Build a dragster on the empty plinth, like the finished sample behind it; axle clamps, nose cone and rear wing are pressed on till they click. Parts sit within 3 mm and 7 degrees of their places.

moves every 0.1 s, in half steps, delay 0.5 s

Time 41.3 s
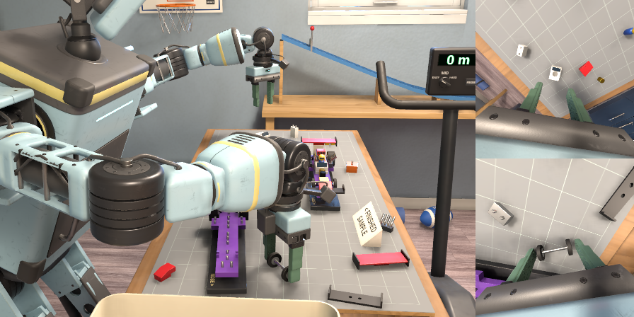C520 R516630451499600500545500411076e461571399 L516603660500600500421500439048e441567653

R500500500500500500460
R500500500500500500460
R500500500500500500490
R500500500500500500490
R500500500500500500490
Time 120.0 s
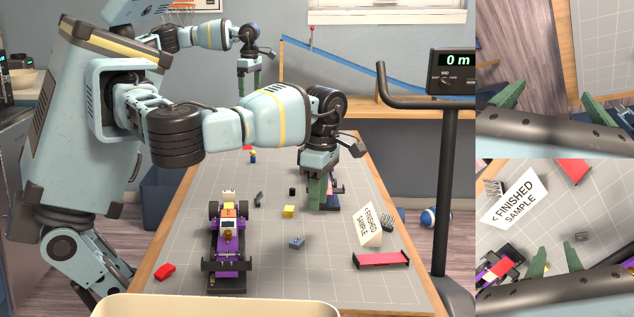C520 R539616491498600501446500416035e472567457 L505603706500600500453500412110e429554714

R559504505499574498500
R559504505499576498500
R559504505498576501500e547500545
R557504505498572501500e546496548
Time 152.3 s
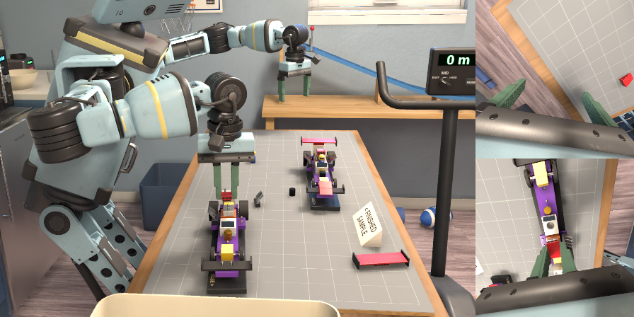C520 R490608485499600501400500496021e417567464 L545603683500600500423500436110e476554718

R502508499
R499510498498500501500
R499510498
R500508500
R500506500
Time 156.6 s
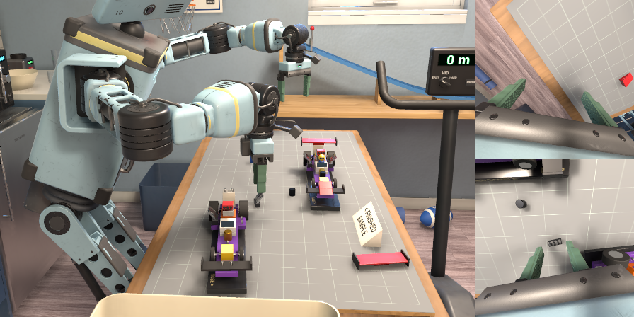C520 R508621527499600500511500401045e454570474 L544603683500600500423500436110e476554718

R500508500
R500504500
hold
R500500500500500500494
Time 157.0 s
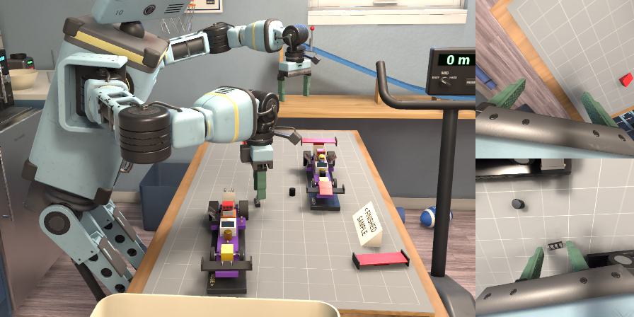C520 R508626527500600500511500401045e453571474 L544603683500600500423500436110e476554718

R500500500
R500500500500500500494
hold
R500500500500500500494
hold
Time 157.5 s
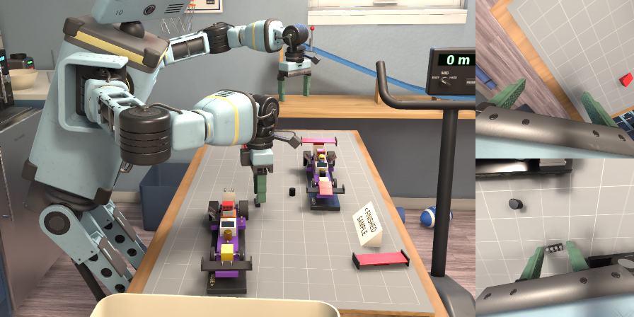C520 R508628527501600500511500401045e453572474 L544603683500600500423500436110e476554718

R500500500500500500494
hold
R500500500500500500494
hold
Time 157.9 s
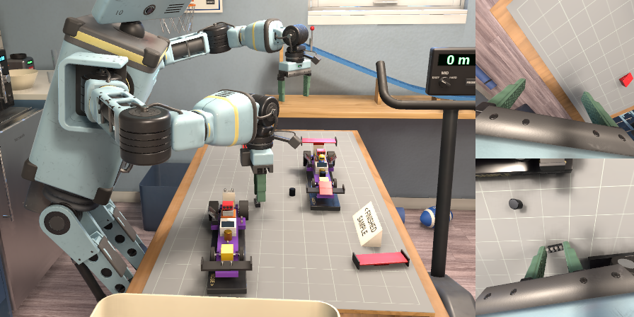C520 R508628527501600500511500401033e453572474 L544603683500600500423500436110e476554718

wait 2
R499480496
R497458490500502500500e490480493
R492448463500504500500
R486446435500504500500
R481442412500506500500
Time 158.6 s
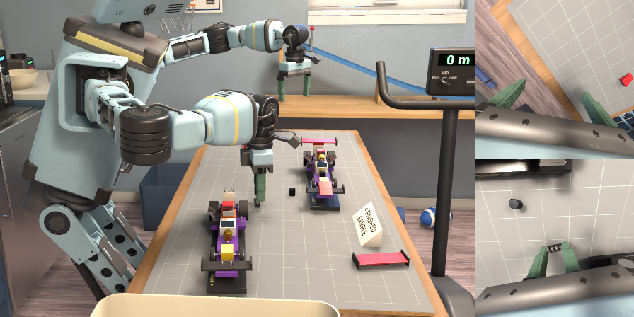C520 R508628527501600500511500401028e453572474 L544603683500600500423500436110e476554718

R478442401500508500500
R478458397500508500500
R476480398498508501500
R478500407498506501500
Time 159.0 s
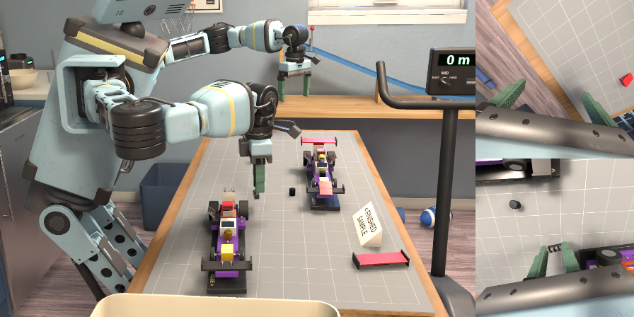C520 R507619522501600500510500400028e451569472 L545603683500600500423500436110e476554718

R483514420500506500500
R490526450
R496532478
R498524494
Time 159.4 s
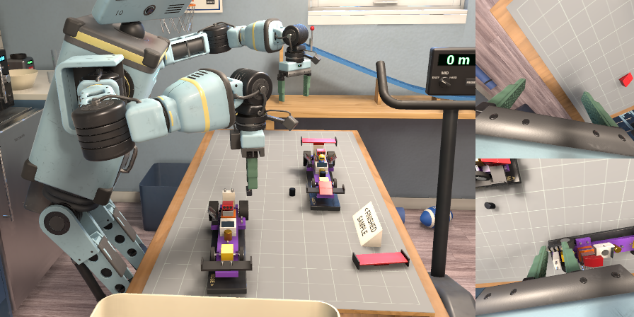C520 R502609501501600501505501400028e436567467 L544603683500600500423500436110e476554718

hold
R500500500
hold
hold
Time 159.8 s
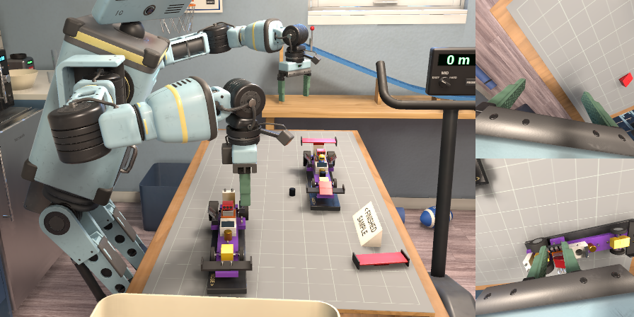C520 R499613487501600501501501400028e426567465 L544603683500600500423500436110e476554718

R500502500
R500506497
R500508497
R499510498500502500500
R500510500
R500510500
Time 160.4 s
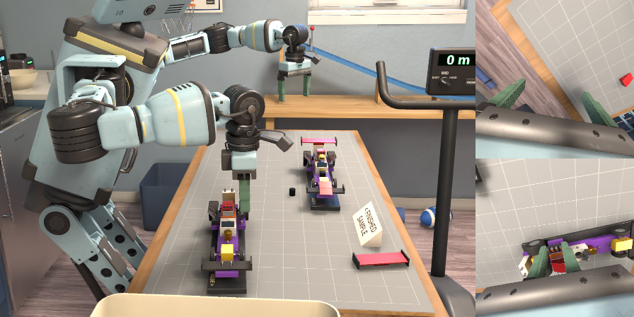C520 R499615486501600501501501400028e425567464 L544603683500600500423500436110e476554718

R500508500
hold
R500502500
hold
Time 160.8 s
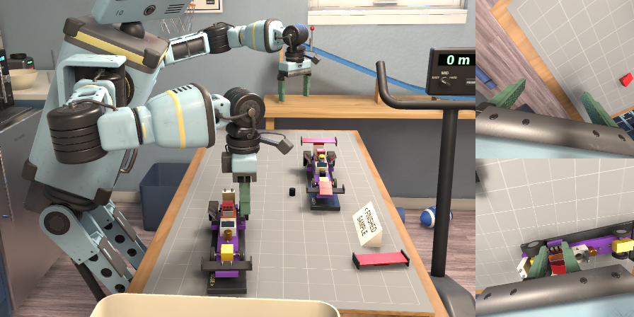C520 R499616486501600501501501400028e425567464 L544603683500600500423500436110e476554718

hold
R500502500500500500510
R500502500500500500509
hold
hold
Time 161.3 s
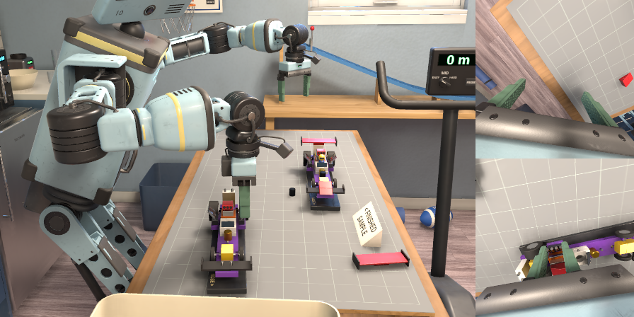C520 R499618486501600501500501400028e425568464 L544603683500600500423500436110e476554718

R500490500
R500472503
R502464516500500500495
R502474536
R505490564500502500500
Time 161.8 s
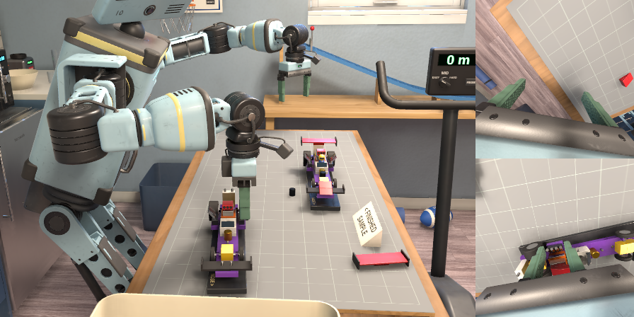C520 R499618486501600501500501400037e425568464 L544603683500600500423500436110e476554718

R508498594
R507504612500504500500
R507506622e572494519
R506506625501504502500
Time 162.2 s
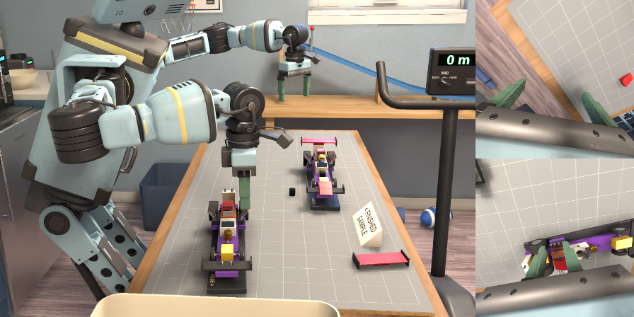C520 R499613488501600501500501400032e426567465 L544603683500600500423500436110e476554718

R508504624
R506508625501504502500
R506508625
R506506625500504500500
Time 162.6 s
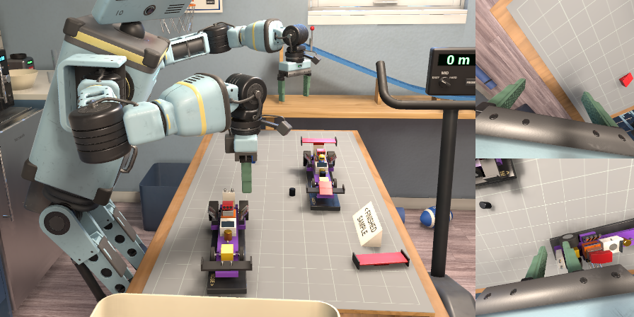C520 R500613509501600500498500400032e435568466 L544603683500600500423500436110e476554718

R506506625e593496570
R507506622503504500500e586494578
R507506622503504500500e582496586
R505508624501504502500e579502596
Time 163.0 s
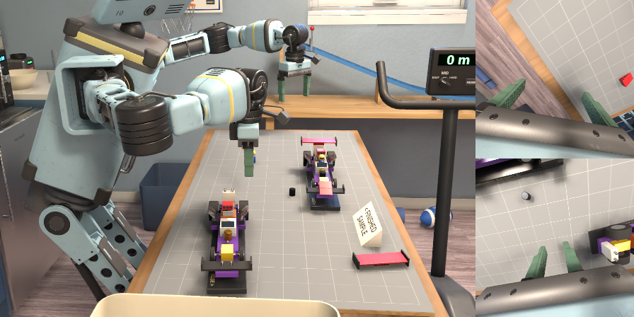C520 R502614535500600500495500400032e453567474 L544603683500600500423500436110e476554718

R506506625500504500500e571500602
R507506620
R506506611502502499500
R503510590
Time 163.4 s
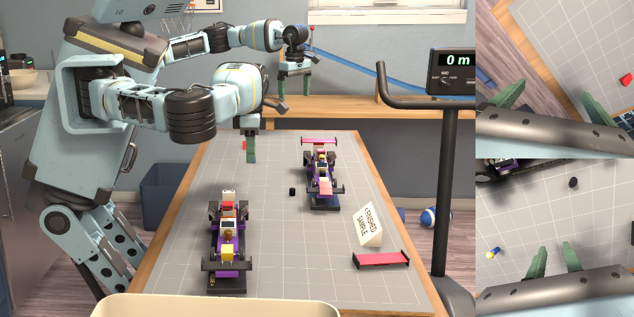C520 R504615562500600500493500400032e473566489 L545603683500600500423500436110e476554718

R503514560500502500500
R501514532
hold
hold
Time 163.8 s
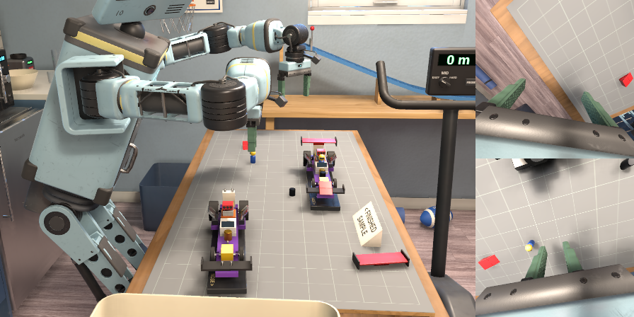C520 R505617588500600499490499400032e489567511 L545603683500600500423500436110e476554718

hold
hold
R504500505
R507502510503498500500
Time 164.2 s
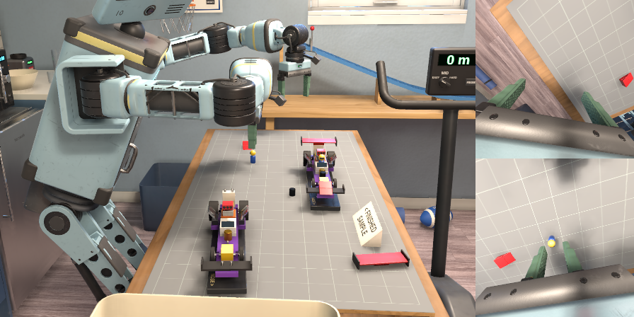C520 R506619600500600499489499401032e494568524 L545603683500600500423500436110e476554718

R504512509
R501522504
R500532500
R500536500
